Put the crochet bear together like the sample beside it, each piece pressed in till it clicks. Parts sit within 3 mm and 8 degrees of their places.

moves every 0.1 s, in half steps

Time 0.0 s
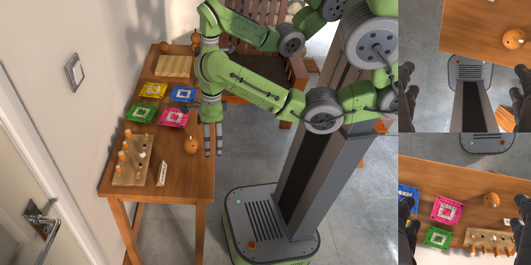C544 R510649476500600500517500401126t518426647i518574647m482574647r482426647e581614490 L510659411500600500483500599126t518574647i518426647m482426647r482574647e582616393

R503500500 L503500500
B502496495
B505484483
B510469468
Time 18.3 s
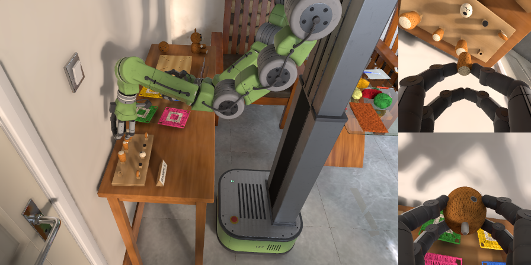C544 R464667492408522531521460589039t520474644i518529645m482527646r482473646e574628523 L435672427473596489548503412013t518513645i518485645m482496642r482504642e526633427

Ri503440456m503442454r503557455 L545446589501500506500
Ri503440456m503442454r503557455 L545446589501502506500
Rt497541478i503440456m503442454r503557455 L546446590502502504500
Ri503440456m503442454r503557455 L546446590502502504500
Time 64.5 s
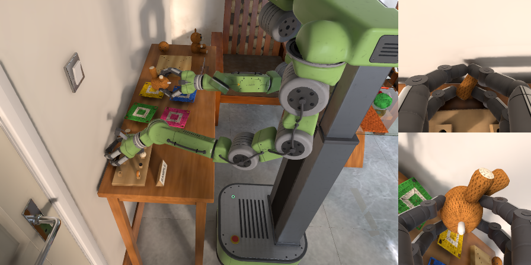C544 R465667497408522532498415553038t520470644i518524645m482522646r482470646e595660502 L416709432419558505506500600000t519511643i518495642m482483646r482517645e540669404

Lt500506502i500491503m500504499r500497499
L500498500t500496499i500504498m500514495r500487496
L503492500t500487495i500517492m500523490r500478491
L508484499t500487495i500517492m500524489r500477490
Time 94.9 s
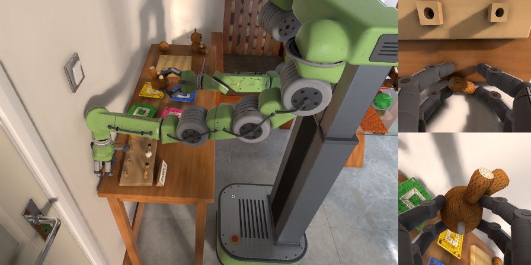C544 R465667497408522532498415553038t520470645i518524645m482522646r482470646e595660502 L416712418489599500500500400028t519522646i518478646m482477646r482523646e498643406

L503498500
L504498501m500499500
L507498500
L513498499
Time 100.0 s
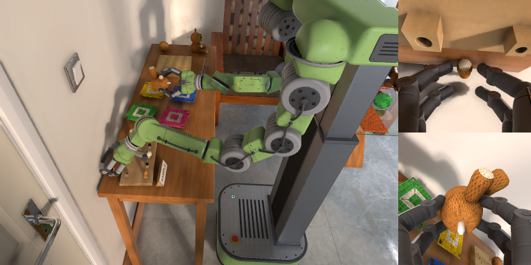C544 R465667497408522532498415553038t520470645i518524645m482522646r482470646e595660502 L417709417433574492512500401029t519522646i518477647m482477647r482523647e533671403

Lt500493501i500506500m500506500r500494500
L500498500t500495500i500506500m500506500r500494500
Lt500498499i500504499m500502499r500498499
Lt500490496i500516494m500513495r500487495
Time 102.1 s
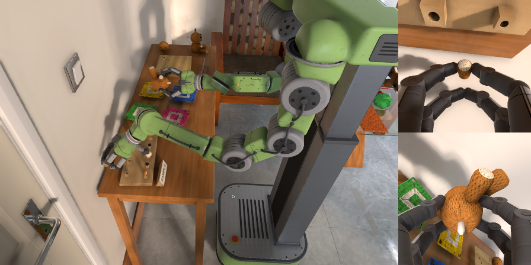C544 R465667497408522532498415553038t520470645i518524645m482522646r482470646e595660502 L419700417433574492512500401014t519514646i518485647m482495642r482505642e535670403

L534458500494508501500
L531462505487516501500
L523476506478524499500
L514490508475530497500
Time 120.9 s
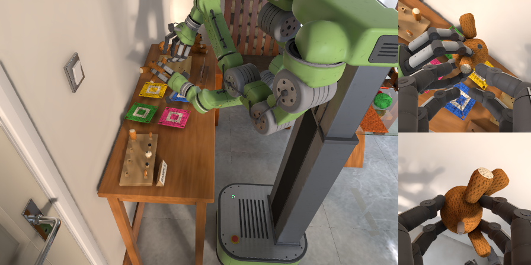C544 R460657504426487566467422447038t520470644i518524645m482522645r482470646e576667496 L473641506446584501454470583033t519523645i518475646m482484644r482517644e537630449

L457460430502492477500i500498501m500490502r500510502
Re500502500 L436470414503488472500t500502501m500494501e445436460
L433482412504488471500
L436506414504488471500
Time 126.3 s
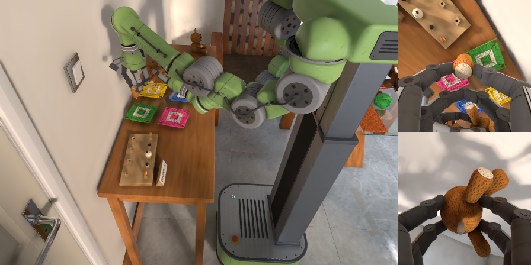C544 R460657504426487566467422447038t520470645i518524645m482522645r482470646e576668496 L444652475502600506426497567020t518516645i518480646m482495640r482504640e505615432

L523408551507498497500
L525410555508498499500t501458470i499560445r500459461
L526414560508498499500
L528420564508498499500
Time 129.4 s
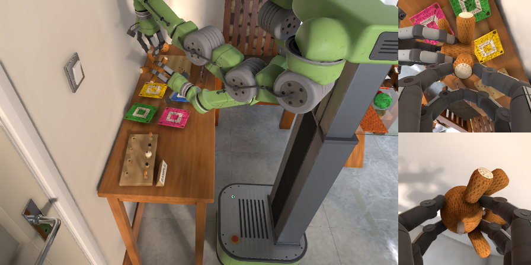C544 R460657504426487566467422447038t520470645i518524645m482522645r482469646e576668496 L456637508509598519423495563020t519516645i518480646m482495640r482504640e506601448

R501488496502500501500 L507520500500500500500
R499484494502498504500 L507522500500500497500
R497476493504498505500 L508526499
R496470492t498547475m500449459 L510532500t499458471i499559446
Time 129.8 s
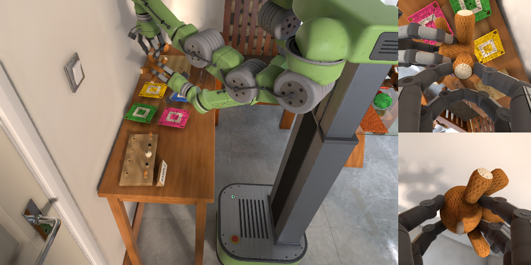C544 R460657504425487565467422446038t520469645i518523645m482521645r482469646e576668496 L456639509508598519422494563020t519516645i518480645m482495640r482504640e506603448

R497468490 L513534499498500496500t499457468i500560448
R496466492504498508500 L513534499
Lt499457469i500559450
hold
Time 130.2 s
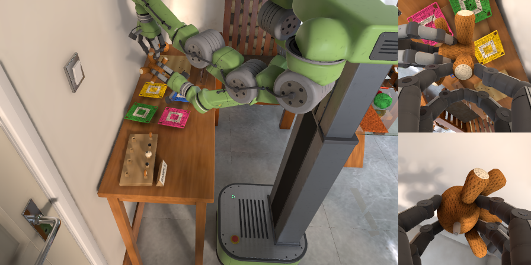C544 R459656504425487565466422447039t521465644i518520645m482517645r482465646e576668496 L456639509508598518422494563020t519516643i518480644m482495640r482504640e506603449

R499474494 L510526497
R499478494504498505500 L508518496501502496500
R501486498502500504500 L506504495502502497500
R502494501500500503500 L503492492
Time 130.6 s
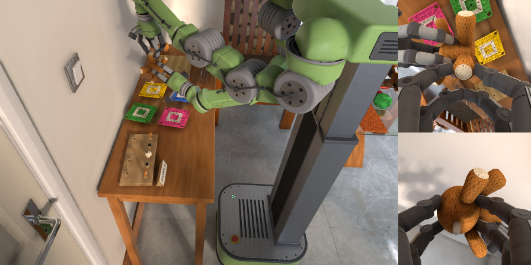C544 R460656504426487566466422447039t521466644i518520645m482518645r482466646e576668496 L456639509508598518422495563020t518517643i518480645m482495640r482504640e506602449

R503502502 L500488493503500500500
R503508502500500500500 L500486493
R503508502498500499500 L500486493
R503508502 L501488496
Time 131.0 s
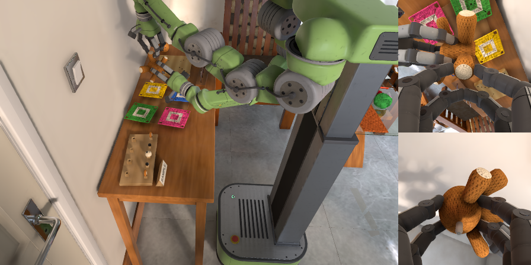C544 R460655504426486565467422446038t520468644i518523645m482520645r482468646e576668496 L456637508509598519422495562020t518517644i518481645m482495640r482504640e506602448

hold
hold
L501492496t501465480i500550466m500534474r500466473
L501494496t500487495i500520493m500514493r500486493
Lt500501500i500500501m500501500r500500501
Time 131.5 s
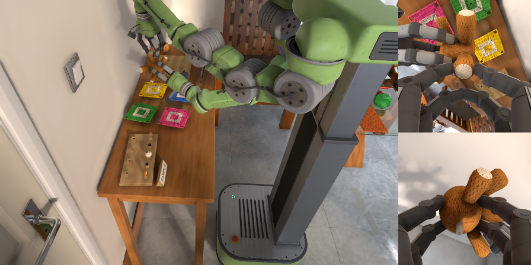C544 R460656504426486565467422446038t520468644i518523645m482520645r482468646e576668496 L456638509509598520422495562021t519517644i518480646m482495641r482504641e506602448

Li500499500m500499500r500501500
L502486494t500501499i500499499m500499499r500501499
L501480491t500501499i500499499m500499499r500501499
R504500498494500501500 L499468484498494499500t500506501i500494500m500493501r500507501
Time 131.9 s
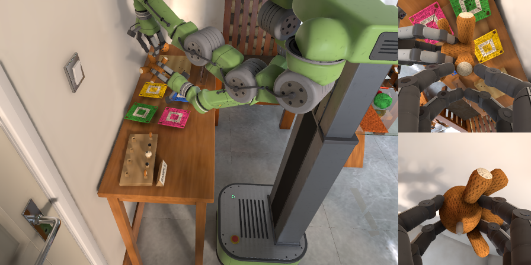C544 R460657504426487565467422447038t520468644i518523645m482520645r482468646e576668496 L456635508508598520422494563025t518519644i518479646m482492641r482507641e506600448

R508500496490502503500 L494464474498486499500t500510502i500492501m500484504r500518504
R511502495485502504500 L490478463497476498500t500508502m500482504r500519504
R513504492478502506500 L487500456496468495500m500485503r500515503
R515506493470504508500e498502499 L486512455495462494500t500502501i500498500m500491502r500508502e494508478
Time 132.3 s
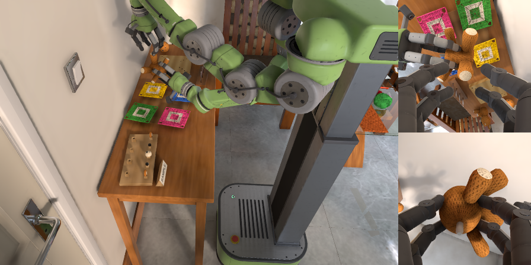C544 R461658504427492567469416456038t520468644i518523645m482520645r482468646e576668496 L453632502507598519413497550041t518528646i518471646m482475645r482525645e505599445

R517508493464506509500e494498498 L483516456495460494500r500505501e496508478
R519508494463506510500e496496499 L483516456494460495500
R520508492463506510500e499496502 L483516456494462495500
R520510492463504510500e500498500 L484516457494462495500m500499500
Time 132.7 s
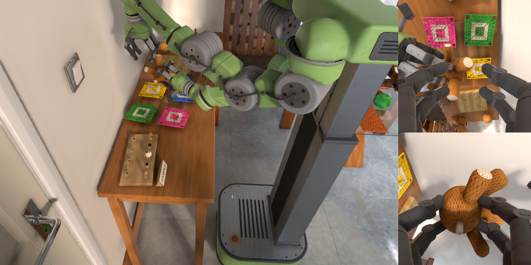C544 R465660503429505571474406481038t520468644i518523645m482520645r482468646e576667497 L449635493506598517403502523043t518530646i518470646m482471646r482530646e504601440

R519508491463504510500e502498501 L484516457496462495500e494510478
R519508494463506510500e502498501 L484516454496460495500
R519508494463506510500e503498502 L484516454495460494500
R519508494464504509500e505496504 L483516456494462495500
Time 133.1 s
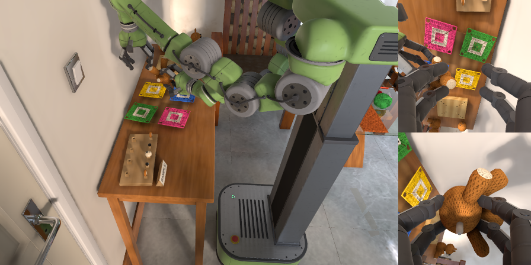C544 R468663502431517570480402504038t520468644i518523645m482520645r482468646e576667497 L446638485505599516400506498043t518530646i518470646m482470646r482530646e503604436

R519508494464504509500 L484516457494462495500e492506484
R520508492463506510500 L484516457494462495500e494506481
R519508491463508510500 L486516455495462496500e494508478
R519510491464510509500 L487516456495460496500
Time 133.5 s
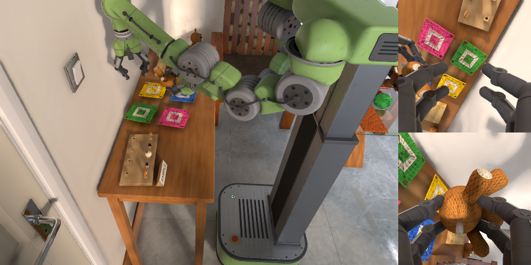C544 R472666500432532565488407534038t520468644i518523645m482520645r482468646e578666498 L441643476505599512406509467043t518530646i518470646m482470646r482530646e501606432

R518508488464510509500 L488516455496460495500
R519508487464512509500 L490516456496462495500e495510479
R518510486464514509500 L491518454495462496500
R516510484465516507500 L494514457494460498500
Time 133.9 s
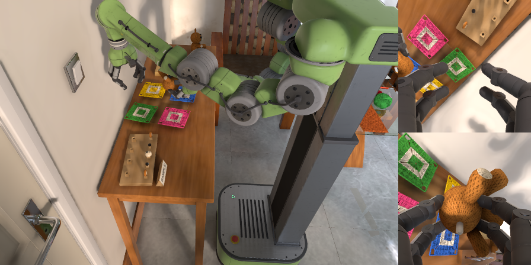C544 R476668498434545561498418558038t520468644i518523645m482520645r482468646e578666499 L438646467505599511419510442043t518530646i518470646m482470646r482530646e501609427

R516510484467518505500e492502494 L497516456495460496500e502512480
R516508482467520505500 L497516456495462496500e502510480
R515508479467520505500 L497516456495462496500e502516480
R515508479469520505500 L500516456496460499500e504518481
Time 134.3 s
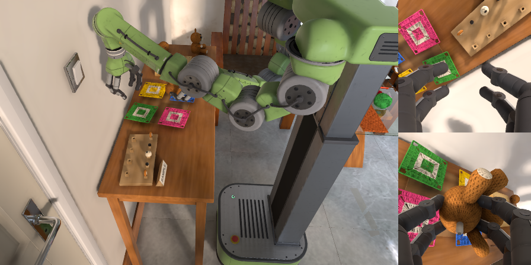C544 R479671494440557557510435576038t520468644i518523645m482520645r482468646e576666497 L437650458504600509439509421043t518530646i518470646m482470646r482530646e501612423

R514508481470522503500 L502516457496460499500e507516480
R515510479469524502500 L503516455496460499500e506514482
R514510478468524504500 L503516455495462496500e503516482
R514510478468522504500 L502518457495462496500e504512481
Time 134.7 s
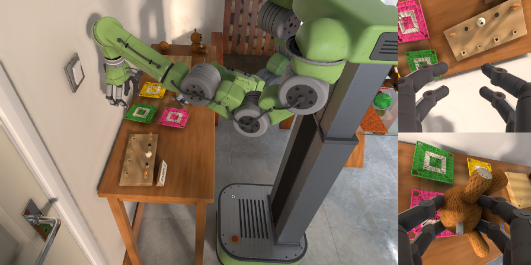C544 R482674490448567552525454585038t520468644i518523645m482520645r482468646e573665495 L437654449503600506464507407043t518530646i518470646m482470646r482530646e503616419

R512508479469522502500 L502518457497460498500e506512482
R515508479469524502500 L502516457496460499500e506514482
R515510479470524503500t498547477i500447458m500449458r500562457 L502516457496462499500e504514484
R514510478470524503500 L503516458496462499500e506510482
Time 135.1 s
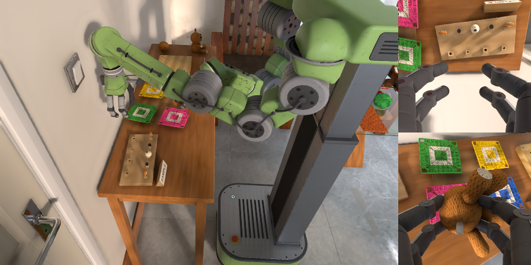C544 R484676485454577544541474588038t521468644i518523645m482520645r482468646e571665494 L436657440503600505492505400043t518530646i518470646m482470646r482530646e505619415

R512510477472526502500 L504516456496460499500e506512482
R513510475473526500500 L507516456497460498500e507514480
R514510473473528500500 L507516456497460498500e508510481
R514510471474530499500 L509516457496460499500
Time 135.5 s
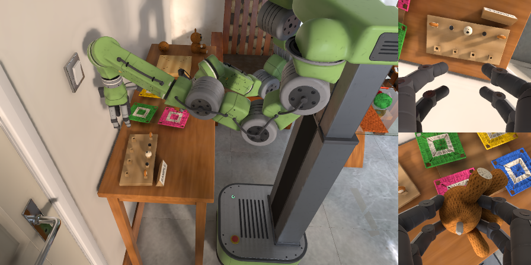C544 R487679480461585536557492582038t521468644i518523645m482520645r482468646e569664492 L437661431503600503521502402043t518530646i518470646m482470646r482530646e507621410

R512510469475530497500 L510516458496462499500
R511510468478530496500 L512516457496462499500
R509510467478530496500 L514516456497460500500
R510510465479532495500 L516518457496460502500
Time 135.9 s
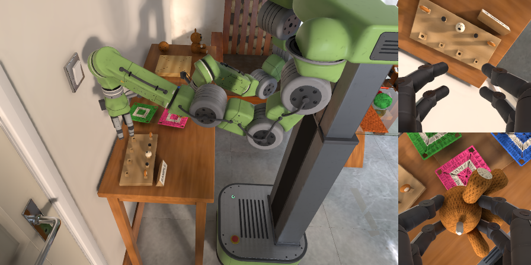C544 R489682473470591529574503567038t521468644i518523645m482520645r482468646e565663490 L439665422502600501548500412043t518530646i518470646m482470646r482530646e509626406

R510508465480532493500 L517516456496460502500
R511510464481532492500 L519516457496462502500
R508510464481532492500 L520516458497462500500
R508510464480534493500 L520516458497460500500
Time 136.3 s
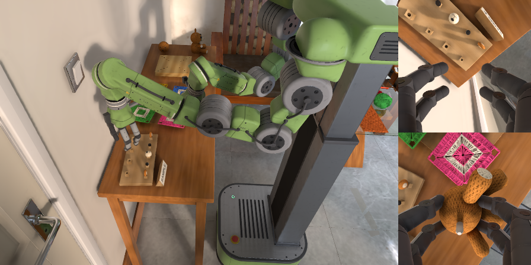C544 R491685465481596522588507547038t521468644i518523645m482520645r482468646e562658488 L442668413501600499570499429043t518530646i518470646m482470646r482530646e514632403

R508510464480534493500 L519516457497460500500
R510510465481532492500 L519516457496460502500
R510510465481532492500 L520516458496460502500
R510510465480534493500 L522516456496462502500
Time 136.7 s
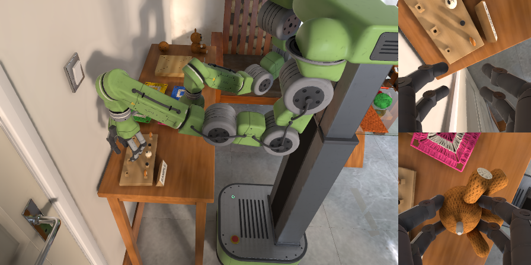C544 R492687458491599512597506524038t521468644i518523645m482520645r482468646e559655487 L445672404500600497588499453043t518530646i518470646m482470646r482530646e517637399

R510512465480534493500 L520516458497462500500
R510514465481532492500 L520518458497460500500
R510522465481532492500 L520520458497460500500
R507540470485528494500 L519522457494460501500
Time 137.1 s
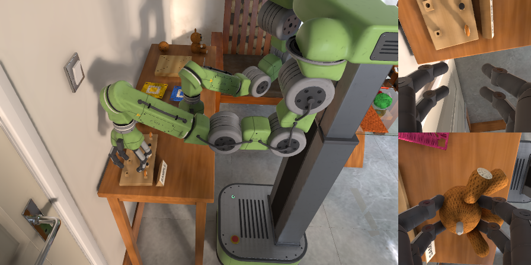C544 R494691450498600500600502499038t521468644i518523645m482520645r482468646e557658486 L449676394500600495598499479043t518530646i518470646m482470646r482530646e521641396

R506558477486522495500 L518526458494462501500
R505560489 L516538467497470500500
R502548497 L512546477499480502500
R503530500 L508540489499490502500
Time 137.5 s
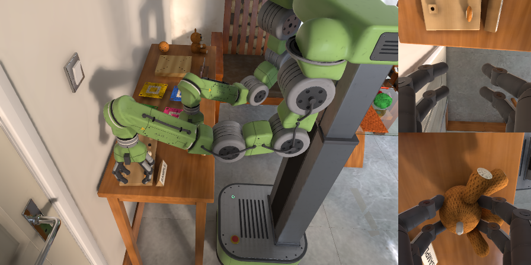C544 R495703447500600494599499489038t521468644i518523645m482520645r482468646e557668486 L452684387501600493600499501043t518530646i518470646m482470646r482530646e524649394

R502514501 L504528498
hold
L502502501500500500500
L502498501
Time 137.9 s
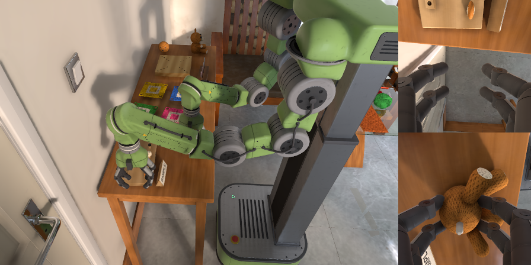C544 R495704447500600494599500489038t521468644i518523645m482520645r482468646e558670486 L452688387501600493600499503043t518530646i518470646m482470646r482530646e524652393

R503500500
hold
R503500500500502500500
L502498504
hold
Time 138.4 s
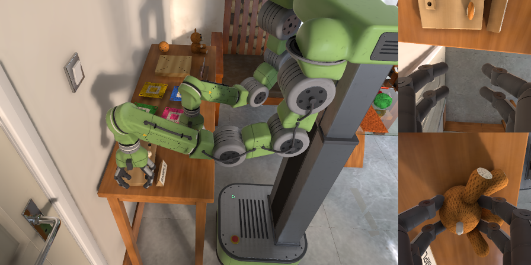C544 R495704446500600494599499489038t521468644i518523645m482520645r482468646e558670486 L452688387501600493600499503043t518530646i518470646m482470646r482530646e524652394

hold
L502498501
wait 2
R502500501t499526492i500467483m500469483r500538485 L502498501
Rt500499500i500499500m500499500r500501500
R502498501i500500501m500501500r500499500
Rt500498500i500501500m500501500r500497500e500492500
